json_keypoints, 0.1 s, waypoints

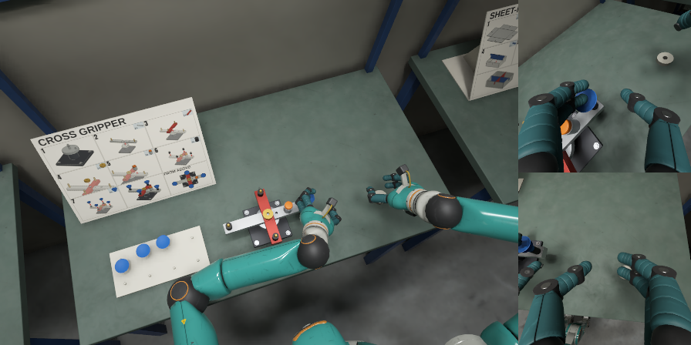R 465 -301 171, 62 8 -78, 13 -99 0, 36, tips 0 -27 146, 12 26 146, -12 26 147. L 484 -141 137, 63 -43 -64, -70 -67 -24, 46, tips 0 32 146, 12 -30 146, -12 -32 147. Base. Camera 198 133 1108, 39 -13 -91, -30 -95 1
{"right": {"points": [391.2, -310.1, 265.2, 461.5, -272.8, 171.2, 468.8, -328.7, 171.3], "thumb": [0.0, -27.3, 145.7], "index": [11.5, 26.3, 146.5], "middle": [-11.5, 26.0, 146.6]}, "left": {"points": [407.5, -89.3, 214.6, 460.4, -162.8, 129.2, 506.7, -118.4, 145.3], "thumb": [0.0, 32.0, 145.6], "index": [11.5, -30.3, 146.1], "middle": [-11.5, -32.3, 146.5]}, "base": [0.0, 0.0, 0.000]}

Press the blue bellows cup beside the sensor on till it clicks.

{"right": {"points": [392.3, -310.0, 264.6, 462.7, -272.3, 170.6, 469.6, -328.5, 170.3], "index": [11.5, 27.0, 146.8], "middle": [-11.5, 25.9, 146.7]}, "left": {"points": [409.7, -89.5, 207.6, 461.2, -162.0, 120.7, 506.9, -118.4, 135.6], "thumb": [0.0, 32.1, 145.5], "index": [11.5, -30.4, 146.1], "middle": [-11.5, -31.3, 146.8]}, "base": [-0.3, 0.4, 0.000]}
